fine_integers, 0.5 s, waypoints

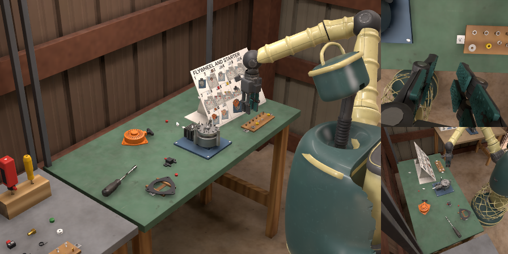R 630 -339 158, -1 1 -100, -24 -97 0, 33. Base. Camera -517 1448 1279, 56 -66 -50, -77 -64 0
63002,-33926,15803,-31115,3868,175,3278,0,0,0

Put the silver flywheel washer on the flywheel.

63961,-35993,13356,-30491,-7424,97,3247,-13,0,-1
